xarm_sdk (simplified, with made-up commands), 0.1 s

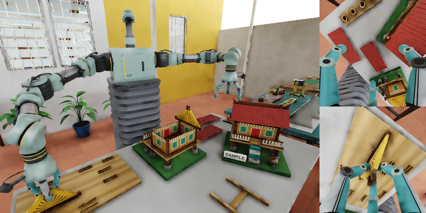R 547 -475 72, 0 0 -100, -98 -21 0, 11, tips 0 -15 147, 12 7 147, -9 6 147. L 406 498 262, 0 0 -100, 98 21 0, 134, tips 0 75 147, 65 -38 147, -65 -37 147. Base. Camera 1090 -295 530, -86 40 -33, 43 90 -2
right.set_servo_cartesian([547.3, -474.6, 71.8, 179.9, 0.1, -77.6])
right.set_gripper_position(67)
right.move_thumb(0.0, -15.4, 147.1)
right.move_index(12.1, 7.4, 146.5)
right.move_middle(-9.3, 6.4, 147.3)
left.set_servo_cartesian([405.7, 498.0, 262.4, 179.9, -0.2, 102.0])
left.set_gripper_position(801)
left.move_thumb(0.0, 74.7, 146.8)
left.move_index(65.2, -37.5, 146.6)
left.move_middle(-64.9, -37.4, 146.8)
base.move(0.0, 0.0, 0.0)

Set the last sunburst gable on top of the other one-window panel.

right.set_servo_cartesian([547.4, -474.6, 71.9, 179.9, 0.1, -77.6])
right.set_gripper_position(35)
right.move_thumb(0.0, -12.4, 145.8)
right.move_index(10.6, 6.1, 145.3)
right.move_middle(-4.8, 2.5, 145.4)
left.set_gripper_position(803)
left.move_thumb(0.0, 75.0, 146.7)
left.move_index(64.6, -37.8, 146.5)
left.move_middle(-64.6, -36.9, 146.7)
